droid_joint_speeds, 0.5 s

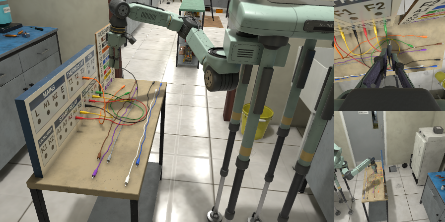R joints 70 108 -70 103 106 -99 47, 697 -118 995, 14 -3 -99, -16 -99 1, 10. Torso joints 596. Base. Camera 363 1019 1410, 6 -87 -49, -99 -10 4

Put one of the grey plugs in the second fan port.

[-0.24, -0.04, -0.11, -0.33, -0.09, 0.01, -0.37, 1.00, 0.000, 0.000, 0.000, 0.000]
